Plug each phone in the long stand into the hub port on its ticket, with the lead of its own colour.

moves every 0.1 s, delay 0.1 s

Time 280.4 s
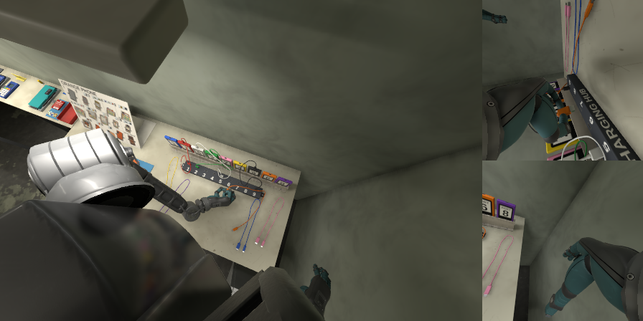C572 R557680197499600499581501559096t515488623i521606624m504606625r487607622e474618119 L484719285533544583406504535004t518467606i519441608m507455562r490456555e395631293

L504510527513495492500
L504513529510497494500
L503513526505498497500t500493496i502510494r500501500
L503511519502499499500t499495497i501508495
L502507510
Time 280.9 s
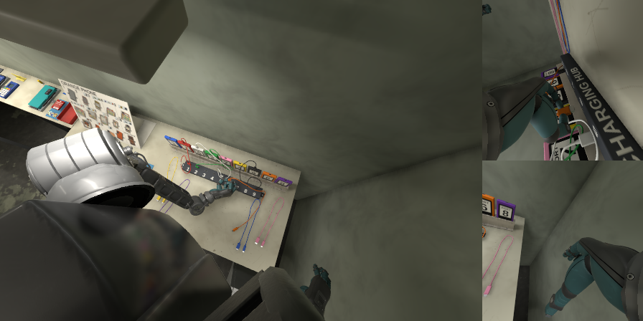C572 R557680197499600499581501559096t515488623i521606624m504606625r487607622e474618119 L486724298532528591405508531004t518467606i519441608m507455562r490457555e403636290

L501503505
L500501501t500495497
hold
hold
hold
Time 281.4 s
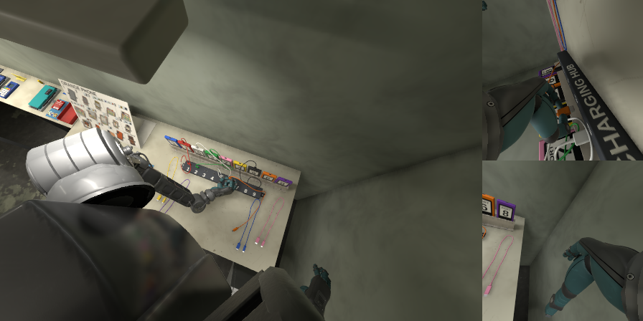C572 R557680197499600499581501559096t515488623i521606624m504606625r487607622e474618119 L486725299532528591405508530004t518467606i518440608m507455562r490457555e404637291

hold
hold
hold
hold
L500503500500499500500
L500505499
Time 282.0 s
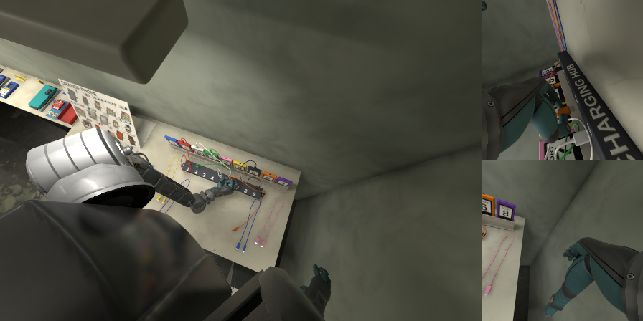C572 R557680197499600499581501559096t515488623i521606624m504606625r487607622e474618119 L486725299531528591405508530004t518467606i518440608m507455562r490457555e404637290

L501505499501499500500
L500505500
L500505500
L499505499
hold
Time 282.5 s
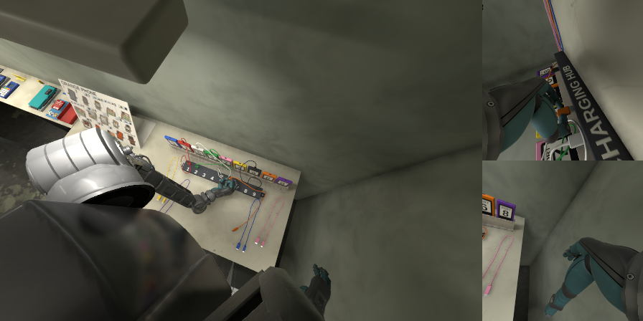C572 R557680197499600499581501559096t515488623i521606624m504606625r487607622e474618119 L486728299530527591405508529004t518467606i518440608m507455562r490457555e407638288

Lt500494497i502510495
Lt501492496i503512493
Lt501491495i503513492
Lt501489494i502514491
Lt502488494i501515491
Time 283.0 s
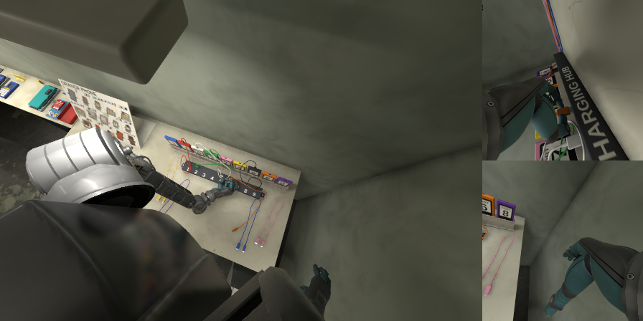C572 R557680197499600499581501559096t515488623i521606624m504606625r487607622e474618119 L486728299531528591405508529004t517467606i521441608m507455562r490457555e407639288

Lt502487493
Li499515490
Lt502489494i503514492
Lt502487493i503515491
Lt502486492i503516490
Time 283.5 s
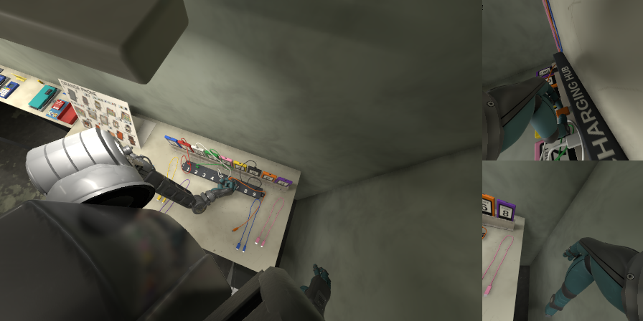C572 R557680197499600499581501559096t515488623i521606624m504606625r487607622e474618119 L486729299530528591405508529004t517467607i518441608m507455562r490457555e407638288

Li503516490
hold
hold
Lt503489494i503513492
Lt502494496i502509494
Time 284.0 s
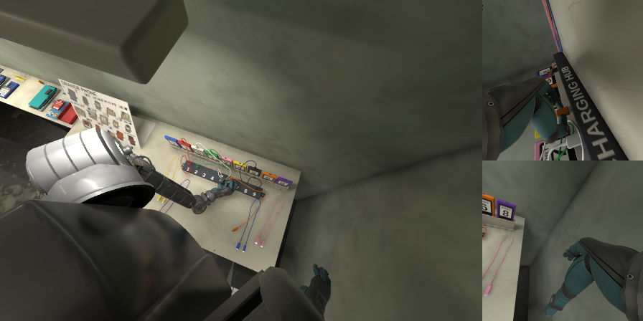C572 R557680197499600499581501559096t515488623i521606624m504606625r487607622e474618119 L486729299530528591405508529004t517467607i518441609m507455562r490457555e407638288

L500502500t502493496i502510494
L499505500499500500500t502488493i501515490m500500501r500500501
L499506500498500499500t502484491i503518488
L498506501497498499500t503481489i503520486
L498506501496496499500t505479488i504522484
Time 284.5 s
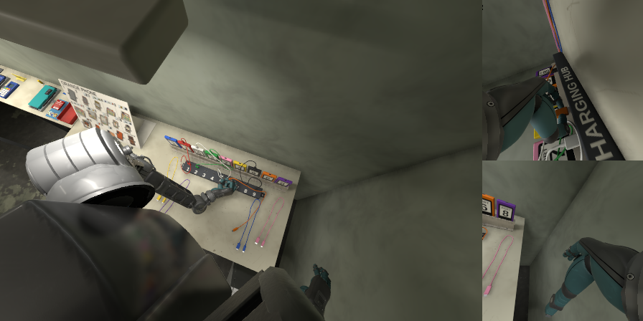C572 R557680197499600499581501559096t515488623i521606624m504606625r487607622e474618119 L486730299531529591405509529003t516466606i519441608m507455563r490457556e407639288

L497506500495496499500t506479488i505523483m500500499
L497506500495498500500t506478487i505524483
L497505499498502500500i505523484
L497504498501505499500
L496504498503507499500
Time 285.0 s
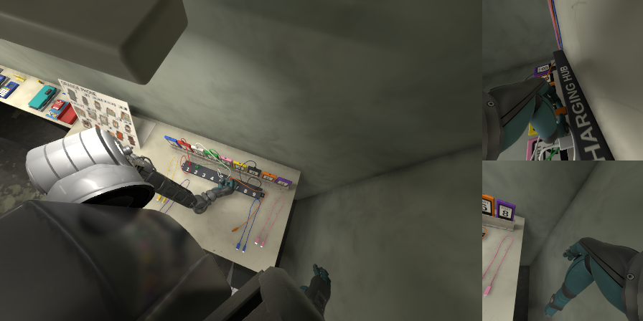C572 R557680197499600499581501559096t515488623i521606624m504606625r487607622e474618119 L486731299529533590404512527002t515466605i518442608m507455562r490457556e408639288

L497504498502506500500
L497504499500503501500t505477485i505524483r500500499
L497505499498499501500
L497505499499496501500
L497504498501495500500
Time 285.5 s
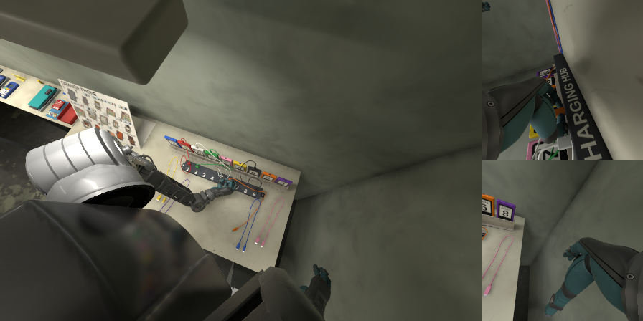C572 R557680197499600499581501559096t515488623i521606624m504606625r487607622e474618119 L486732299533532589406513530002t514465605i518441608m507455562r490457555e408639288

L497504498502498500500
L497505498501501500500
hold
hold
L497505499499500502500
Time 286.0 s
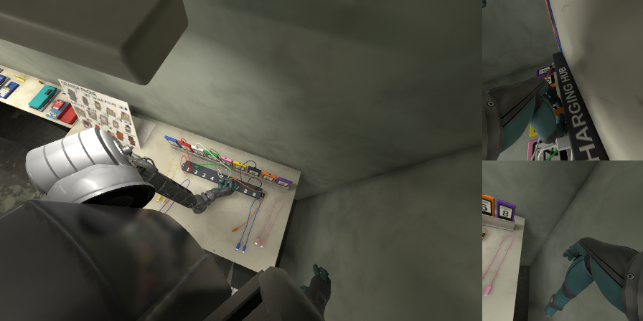C572 R557680197499600499581501559096t515488623i521606624m504606625r487607622e474618119 L486732299531530590405513529002t514465605i518441608m507455562r490457555e409640287

L497505499497498502500
L497505500496498502500
L497506499499502502500
L497505499502505501500
L497505499502503500500
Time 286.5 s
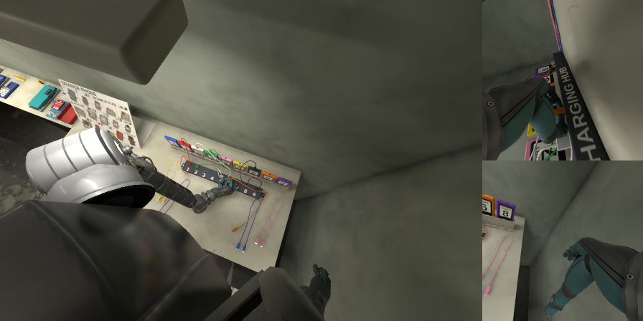C572 R557680197499600499581501559096t515488623i521606624m504606625r487607622e474618119 L486732299531533589405513529002t513465605i518441608m507455562r490457555e408639288

L497505499500499501500
L497505499500498501500
hold
hold
L500501500t507478486i505524483r500500501
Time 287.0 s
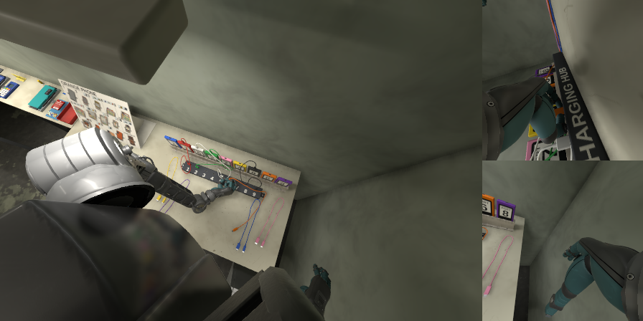C572 R557680197499600499581501559096t515488623i521606624m504606625r487607622e474618119 L486732299531532589405513529002t513465605i518441608m507455562r490457555e409639288

Lt506484492i504518489m500501503r500501503
L500501501t505496498i501505496m500502507r500502507
Lt503503501i499497499m500501507r500501507
L499500500t504504501i500496499m500500506r500501506
L499499498t504504501i500496500m499499506r500501505
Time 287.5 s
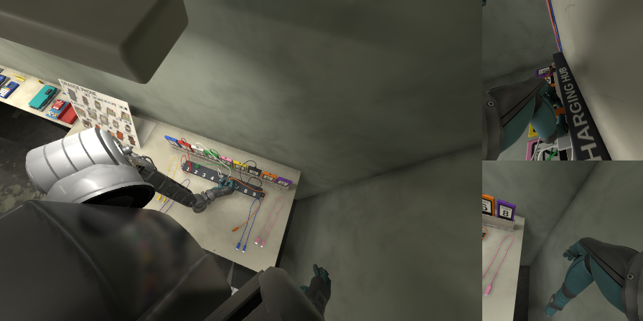C572 R557680197499600499581501559096t515488623i521606624m504606625r487607622e474618119 L486732299531532589405512529003t515466606i518439607m507457569r490459562e408639288

L499499498t504504501
Li499499500
Li500501500m500500501
hold
hold
L499499497t499499499
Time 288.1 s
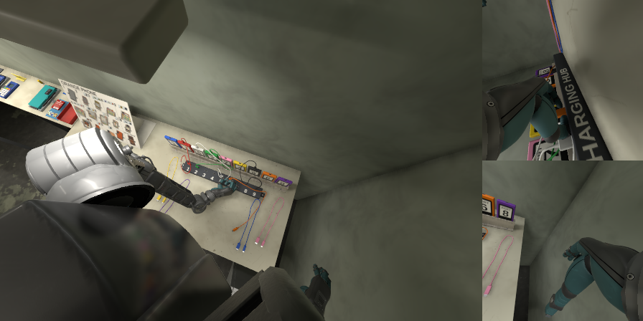C572 R557680197499600499581501559096t515488623i521606624m504606625r487607622e474618119 L486731299531532589405512529009t519471607i518437608m506456574r490460566e408639288

L497496492
L495493486498501501500
L495491482496502503500t499499500
L496490482493505507500
L497489483490508509500t499502500i499498500
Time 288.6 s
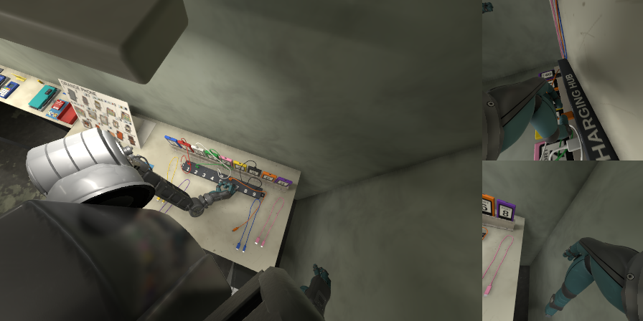C572 R557680197499600499581501559096t515488623i521606624m504606625r487607622e474618119 L484728291532538587405509531008t518469606i518437607m506456574r490460566e402636289

L498489484488510511500
L499489482487510511500
L501489479487510511500
L502490478487510511500
L504491478487509511500
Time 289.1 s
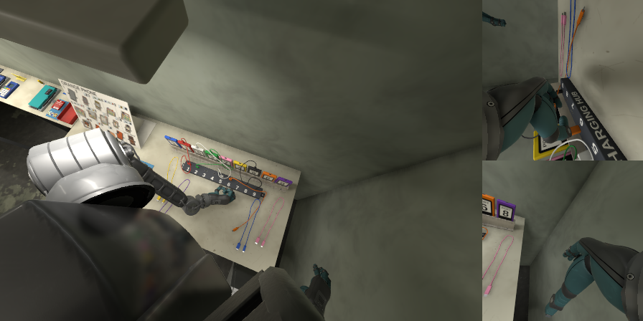C572 R557680197499600499581501559096t515488623i521606624m504606625r487607622e474618119 L483723281536563569411500546011t517471606i517435608m506456574r490460566e393627299

L505492477487509512500
L506493475487510512500
L508494474486510511500
L510496473486509511500
L511498473487509511500
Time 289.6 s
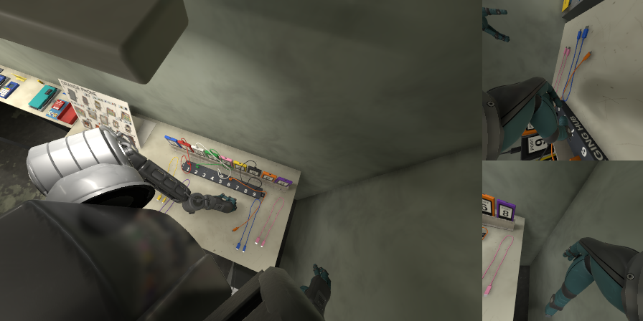C572 R557680197499600499581501559096t515488623i521606624m504606625r487607622e474618119 L486720267531583546421495561011t517471606i517435608m506456574r490460566e395625305

L512500472487510512500
L512501472486510512500e537506524
L514503473486509512500e542506524
L514506473486509512500
L513508474486510512500
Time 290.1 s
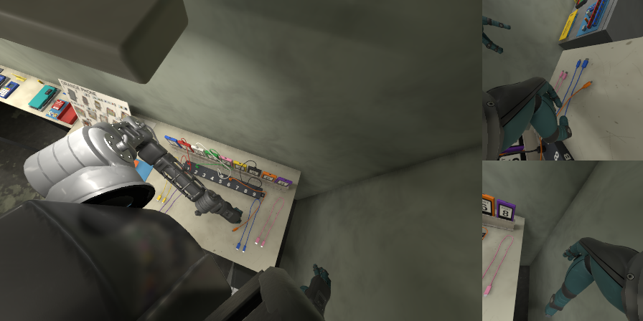C572 R557680197499600499581501559096t515488623i521606624m504606625r487607622e474618119 L492722252518596521435496575011t517471606i517435608m506456574r490460566e413628316

L513510475486510512500
L513512478486509512500
L513514479487509512500
L511517482487509512500
L510520486489508510500
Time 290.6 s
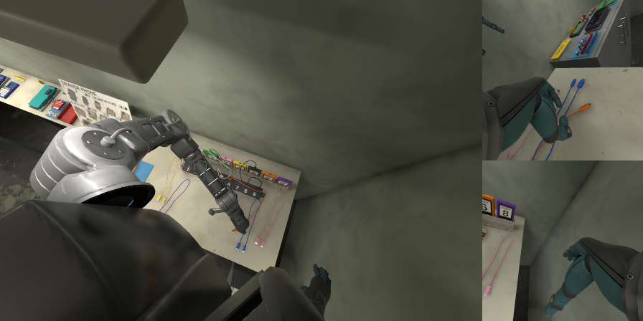C572 R557680197499600499581501559096t515488623i521606624m504606625r487607622e474618119 L497728239500600497450503586011t517471606i517435608m506456574r490460566e444628322

L508521493494504506500
L505519496
L500512497
L500505499
hold
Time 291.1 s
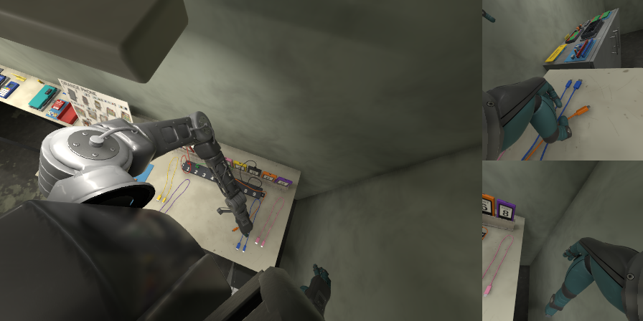C572 R557680197499600499581501559096t515488623i521606624m504606625r487607622e474618119 L499736237494600492453504588011t517471606i517435608m506456574r490460566e460626319

hold
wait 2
L494502497
L488506494
L483513491500501500500
L484518492t500495500i500505500
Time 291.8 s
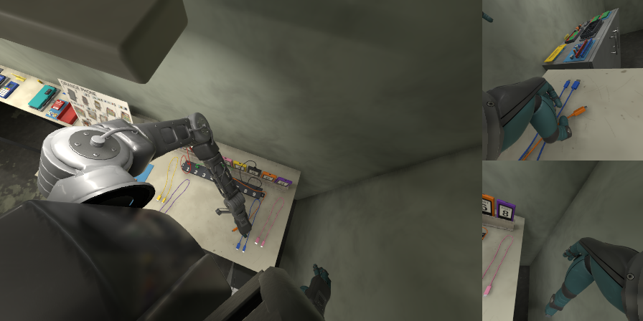C572 R557680197499600499581502559096t515488623i521606624m504606625r487607622e474618119 L495738236494599492453504588011t517471606i517435608m506456574r490460566e456629317

L489518494
L494513498
L500507500i500505500
Lt500499500i500505500
Lt500503501i500501500
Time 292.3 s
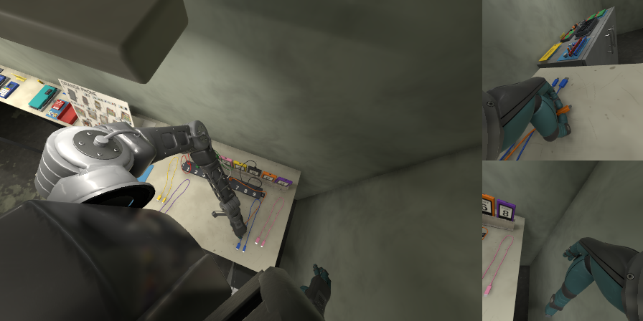C572 R557680197499600499581501559096t515488623i521606624m504606625r487607622e474618119 L492744234494600492453504588003t518467606i518440608m506456574r490460566e457631314

Lt500500499i500501499m500500499r500500499
Lt500497498i501503497m500500497r500500497
hold
Lt500496500i501504499m500500497r500500497
L500500500t500497500m500500497r500500497
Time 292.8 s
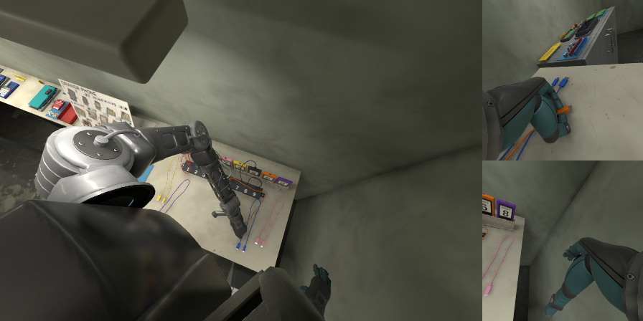C572 R557680197499600499581501559096t515488623i521606624m504606625r487607622e474618119 L492744234494600492453504588002t518466604i519442606m506456571r490460564e457631314

Li500504500m500500497r500500497
L500501500t500496499i500505499m500500497r500500497
L500500500t501494498i501506498m500500497r500500497
L501497500t501491496i502509496m500500497
L502493500500499500500t501490495i502509495m500500497r500499498
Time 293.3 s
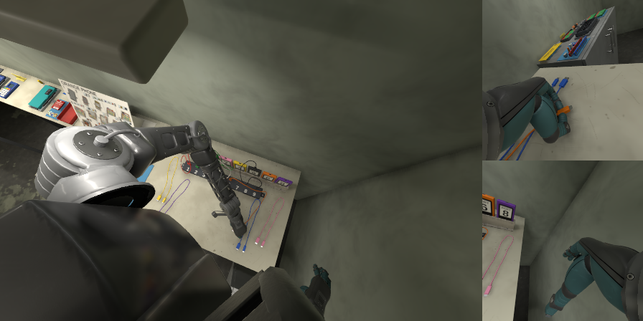C572 R557680197499600499581501559096t515488623i521606624m504606625r487607622e474618119 L492744234494600492453504588001t518466606i519443608m506456567r490460559e456631314

L504490500499495501500t501489495i501510495m500500497r500499498
L505489500499489501500t501489495m500499498
L509489501500484500500r500499499
L512491503501482500500m500499499
L516493504501481500500
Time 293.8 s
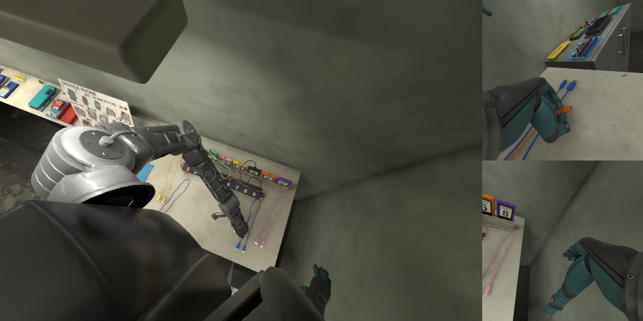C572 R556680197499600499581502559096t515488623i521606624m504606625r487607622e474618119 L495738233495599490439504579001t518465606i518444608m506455563r490458557e439635312

L518495504500480499500i502510495r499499499
L517499503500480499500
L517502502500481500500
L517505502500481500500
L514508502501481500500
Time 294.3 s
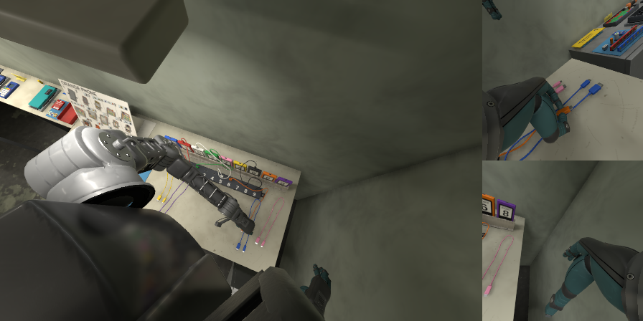C572 R557680197499600499581501559096t515488623i521606624m504606625r487607622e474618119 L505737235498599489416504554001t518465606i519444608m506455563r489457556e425641298

L509512501501486500500
L507514500501492499500
L505510502
L502505500
Li502511494
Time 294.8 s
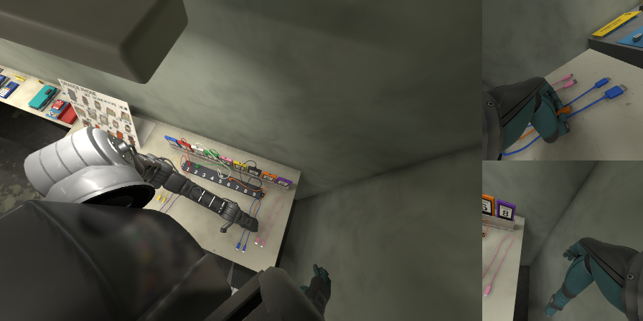C572 R557680197499600499581501559096t515488623i521606624m504606625r487607622e474618119 L509742236500599490408504538001t518465606i519444608m506455563r489457556e423644288

hold
Lt500493497i501506496m500501503r501501502
Lt500501501i500496499m500501506r501501505
Lt500507502i499490500m500503509r500500507
Lt500509502i499490500m500500505r500500507
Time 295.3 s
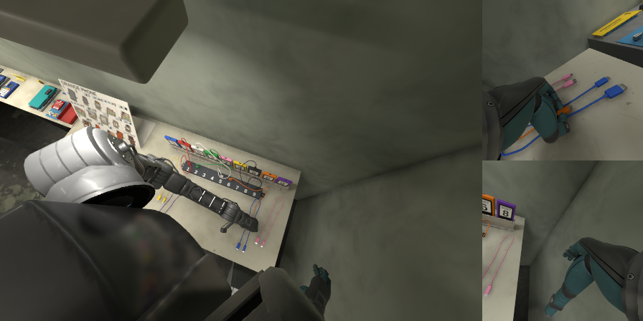C572 R557680197499600499581501559096t515488623i521606624m504606625r487607622e474618119 L510742236501599490408504538002t518466606i518441607m506456567r490458559e423644288

Lt500510502i499492500m500500502r500501505
Lt499508500i499497500m500499504r500502504
hold
hold
Li500501500
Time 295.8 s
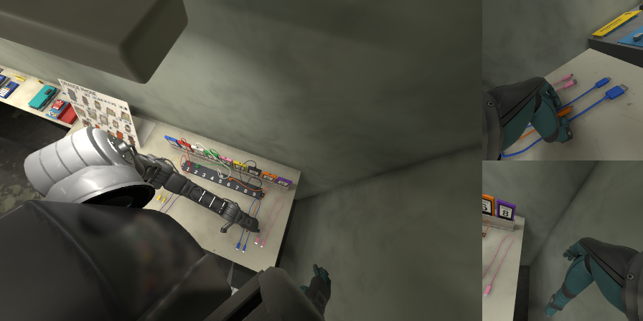C572 R557680197499600499581501559096t515488623i521606624m504606625r487607622e474618119 L510742235501599490408504538015t517475606i517432608m506457574r490460566e423644288

hold
L499499500t500501501
L499497500
L500494500t500500501
L501492500t500498500
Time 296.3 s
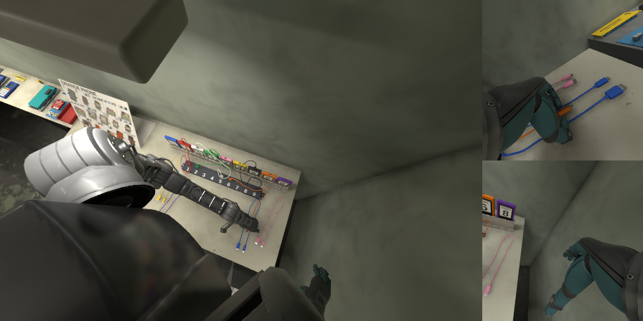C572 R557680197499600499581501559096t515488623i521606624m504606625r487607622e474618119 L509742236500600490408504538016t517476607i517433607m506457574r490460566e422644288

L500494500
hold
Lt500499500
hold
hold
L501499500e505499508
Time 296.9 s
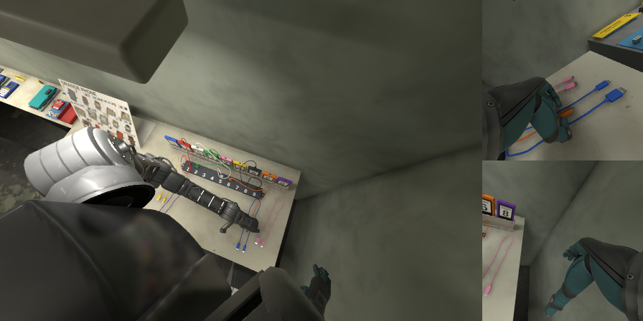C572 R557680197499600499581501559096t515488623i521606624m504606625r487607622e474618119 L509740235501599490408504538014t517474607i517433607m506457574r490460566e422643288

Le509498513
Le511497515
L500500500e511497513
L500500500501499500500e505499506
L500500500503498499500e496501495
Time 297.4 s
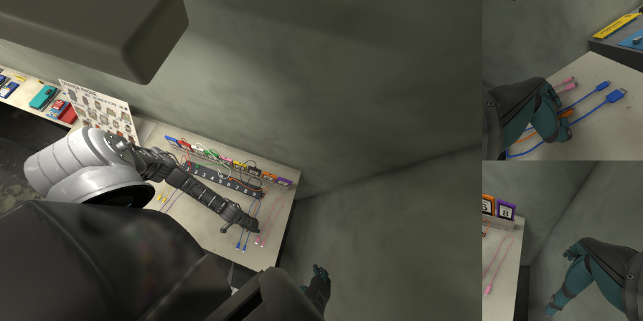C572 R557680197499600499581501559096t515488623i521606624m504606625r487607622e474618119 L510740236501600491408504538014t517474607i517433607m506457574r490460566e426642294

L499499497506496498500
L499497496509494497500
L498496495512491496500
L496496495514490496500
L494495492514488495500
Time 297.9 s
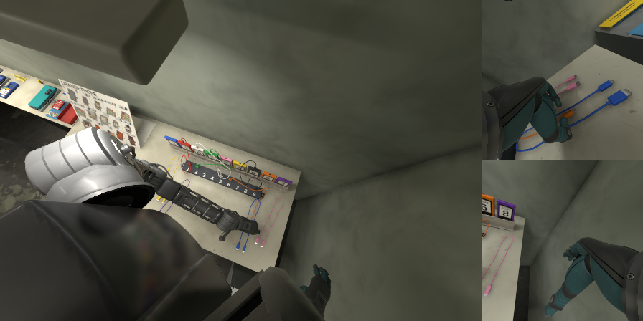C572 R557680197499600499581501559096t515488623i521606624m504606625r487607622e474618119 L509738235506600507404504527014t517474607i517433607m506457574r490460566e416644277

L493494490514487494500e479494442
L488492484509487494500e481490449
L484490479502487495500e482488460
L484491480493490498500
L487495484486494500500e487493493
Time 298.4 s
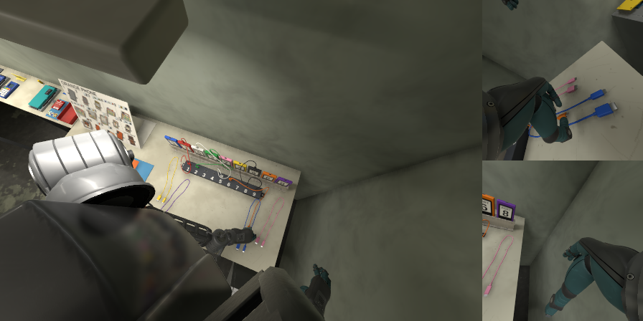C572 R557680197499600499581502559096t515488623i521606624m504606625r487607622e474618119 L504734227511598517401510505014t517474607i517433607m506457574r490460566e406639255

L492498491483498502500e491498509
L494500493482500503500
L497501496482501504500
L498502499482502504500
L498504499486502503500
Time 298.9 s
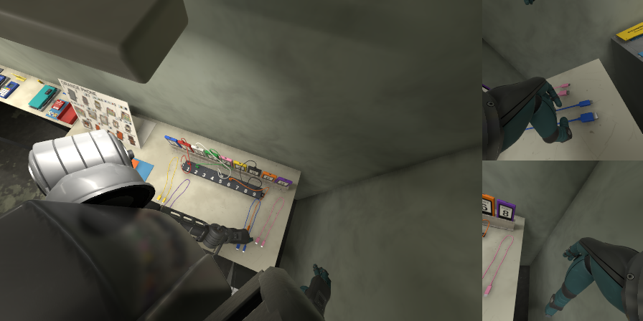C572 R557680197499600499581501559096t515488623i521606624m504606625r487607622e474618119 L500734222505599486400505503014t517474607i517433607m506457574r490460566e405640266

L498504499491501502500
L499504498
hold
L500502500
hold
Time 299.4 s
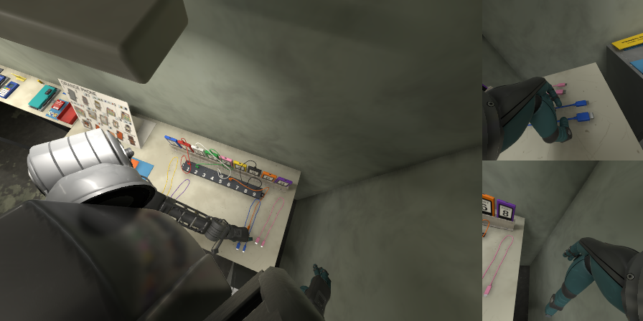C572 R557680197499600499581501559096t515488623i521606624m504606625r487607622e474618119 L500735222503598478400504503014t517474607i517433607m506457574r490460566e407641271

hold
hold
L497502494
L494505489
L491512484500499500500
L491518484500498500500
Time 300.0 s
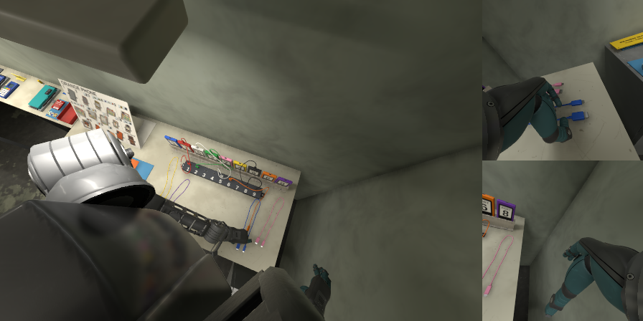C572 R557680197499600499581501559096t515488623i521606624m504606625r487607622e474618119 L498738218503598478400504503014t517474607i517433607m506457574r490460566e406641266

L493517488
L496512494
L496507500
L494503499500501501500
L496502497500508501500i500499500
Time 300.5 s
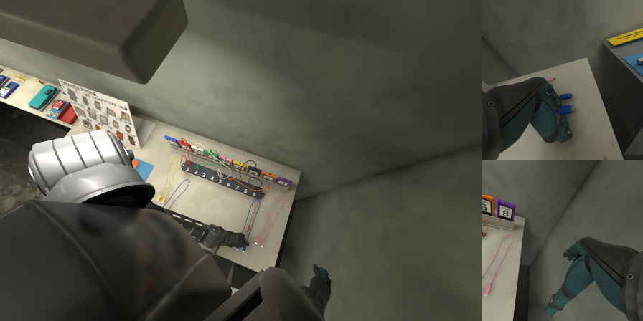C572 R557680197499600499581501559096t515488623i521606624m504606625r487607622e474618119 L495743215503597478400504502012t517472605i517433607m506457574r490460566e407640259

L498502497500514500500
L499502500500511500500t501502501
Lt500502501
hold
Lt500497501i501505500
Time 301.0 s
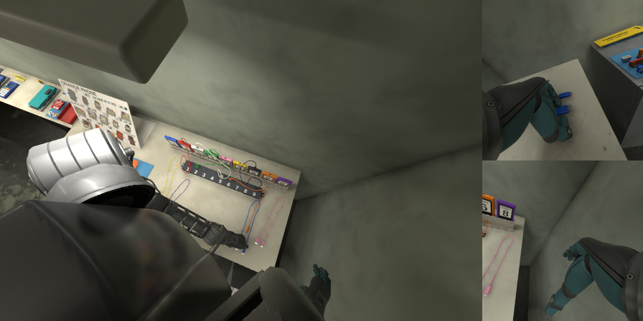C572 R557680197499600499581501559096t515488623i521606624m504606625r487607622e474618119 L495743213500597478401503515013t518473605i517432607m506457575r490460566e411643269

hold
hold
Lt500498501i500505500
Lt500498501i500505500
Li500505500
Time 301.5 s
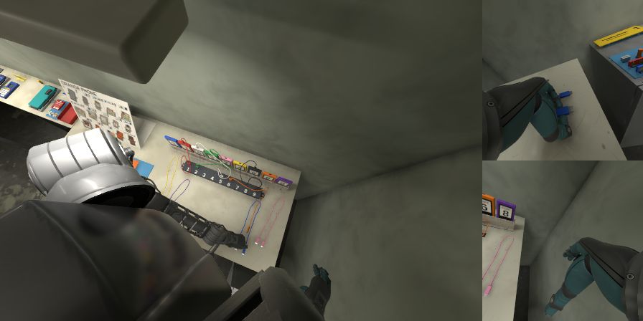C572 R557680197499600499581501559096t515488623i521606624m504606625r487607622e474618119 L494743213500597477401503515007t518470606i518439608m506457575r490460566e411642270

Lt500497501i501505500
Lt500499500i500501499m500500499r500500499
Lt500497499i501503498m500500497r500500497
Lt500496498i501504497
Lm500500497r500500497
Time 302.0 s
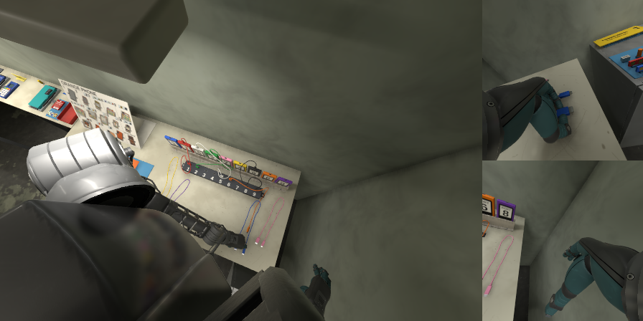C572 R557680197499600499581501559096t515488623i521606624m504606625r487607622e474618119 L494743213500597477401503515004t518468606i519440608m506457572r490460564e411642270

Lt500496499i501506498m500500497r500500497
Lt499496499m500500497
Lm500500497r500500497
hold
Lm500500497r500499497
hold
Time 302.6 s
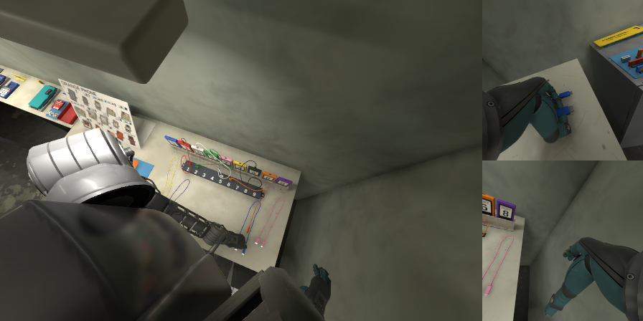C572 R557680197499600499581501559096t515488623i521606624m504606625r487607622e474618119 L494743213500597477401503515004t519467606i519440608m506456567r490460559e410642270

Lm500500497r500499498
hold
Lm500499498r500499498
hold
L500501501t500495497i501508496m500499499r500499499
L500497501t500490495i502512493r500499501
L499491502501501500500t501486493i503515491r500499500
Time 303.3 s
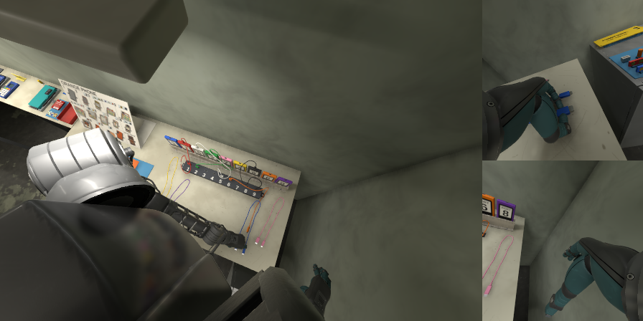C572 R557680197499600499581501559096t515488623i521606624m504606625r487607622e474618119 L494742214500597478401503515004t519467606i519440608m506455563r490458556e410642270

L497485504505501499500t500488494i502514492
L494482507510501497500t500492496i502511495m500500499
L491480510515500496500t500494497i502509496r500500499
L489480517518500496500e472486485
L486480523519501495500t500492496i502510494
